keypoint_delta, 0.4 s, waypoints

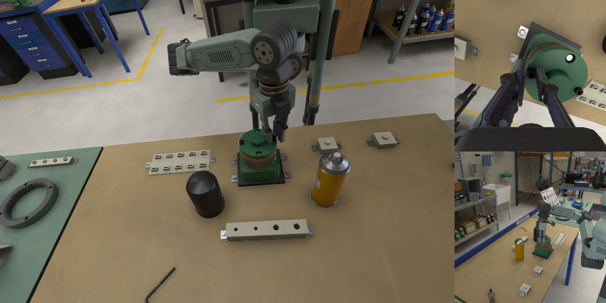R 58 457 442, 0 100 0, -92 0 -38, 17. Base. Camera 600, -11 75 65, 99 15 0

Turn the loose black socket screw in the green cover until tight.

R500500499492501497508501503 B500500500
